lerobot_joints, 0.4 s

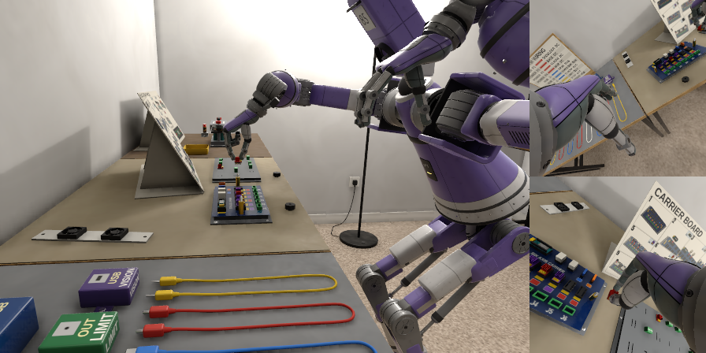R joints 133 33 -90 100 -118 79 -111, 609 -67 106, 0 -1 -100, 100 1 0, 2, tips 15 33 124, 16 56 126, 7 44 63, -10 42 56. L joints 148 97 -62 127 100 -100 31, 348 367 259, 0 0 -100, -100 0 0, 96, tips 15 12 123, 21 -106 124, 4 -106 125, -13 -107 122. Torso joints 282. Base. Camera 633 942 317, -10 -96 -26, -99 10 1
{"right_j1.pos": 132.6, "right_j2.pos": 32.5, "right_j3.pos": -89.8, "right_j4.pos": 99.6, "right_j5.pos": -117.6, "right_j6.pos": 79.1, "right_j7.pos": -110.8, "right_grip.pos": 2, "right_thumb_x.pos": 15.1, "right_thumb_y.pos": 33.2, "right_thumb_z.pos": 124.2, "right_index_x.pos": 16.2, "right_index_y.pos": 56.2, "right_index_z.pos": 125.7, "right_middle_x.pos": 6.7, "right_middle_y.pos": 44.0, "right_middle_z.pos": 63.2, "right_ring_x.pos": -9.9, "right_ring_y.pos": 42.3, "right_ring_z.pos": 56.0, "left_j1.pos": 147.8, "left_j2.pos": 97.2, "left_j3.pos": -61.5, "left_j4.pos": 127.4, "left_j5.pos": 100.1, "left_j6.pos": -100.1, "left_j7.pos": 31.3, "left_grip.pos": 100, "left_thumb_x.pos": 15.1, "left_thumb_y.pos": 12.3, "left_thumb_z.pos": 123.0, "left_index_x.pos": 21.1, "left_index_y.pos": -105.7, "left_index_z.pos": 124.2, "left_middle_x.pos": 3.9, "left_middle_y.pos": -106.4, "left_middle_z.pos": 125.1, "left_ring_x.pos": -12.5, "left_ring_y.pos": -106.9, "left_ring_z.pos": 121.5, "t1.pos": 281.8, "forward.pos": 0.0, "left.pos": 0.0, "turn_left.pos": 0.0}

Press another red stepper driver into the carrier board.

{"right_j1.pos": 130.3, "right_j2.pos": 19.9, "right_j3.pos": -91.0, "right_j4.pos": 93.0, "right_j5.pos": -121.0, "right_j6.pos": 80.2, "right_j7.pos": -104.4, "right_grip.pos": 0, "right_thumb_x.pos": 15.9, "right_thumb_y.pos": 44.8, "right_thumb_z.pos": 120.8, "right_index_x.pos": 17.6, "right_index_y.pos": 44.4, "right_index_z.pos": 121.7, "right_middle_x.pos": 6.6, "right_middle_y.pos": 44.0, "right_middle_z.pos": 63.0, "right_ring_x.pos": -9.9, "right_ring_y.pos": 41.9, "right_ring_z.pos": 56.7, "left_j1.pos": 147.8, "left_j2.pos": 97.2, "left_j3.pos": -61.5, "left_j4.pos": 127.4, "left_j5.pos": 100.1, "left_j6.pos": -100.1, "left_j7.pos": 31.4, "left_grip.pos": 100, "left_thumb_x.pos": 15.1, "left_thumb_y.pos": 12.0, "left_thumb_z.pos": 123.1, "left_index_x.pos": 21.1, "left_index_y.pos": -105.7, "left_index_z.pos": 124.2, "left_middle_x.pos": 4.0, "left_middle_y.pos": -106.5, "left_middle_z.pos": 125.0, "left_ring_x.pos": -12.5, "left_ring_y.pos": -106.9, "left_ring_z.pos": 121.5, "t1.pos": 281.7, "forward.pos": 0.1, "left.pos": 0.1, "turn_left.pos": 0.0}
